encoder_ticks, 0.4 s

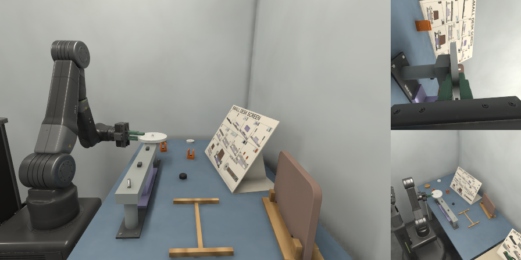R joints -84 33 130 -82 93 73, 317 256 133, 97 -25 0, 0 0 100, 11. Torso joints 257. Base. Camera 507 -652 405, 6 97 -25, 100 -6 3
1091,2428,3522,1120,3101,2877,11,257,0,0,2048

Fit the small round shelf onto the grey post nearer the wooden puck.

1092,2441,3524,1120,3099,2892,0,257,0,0,2048
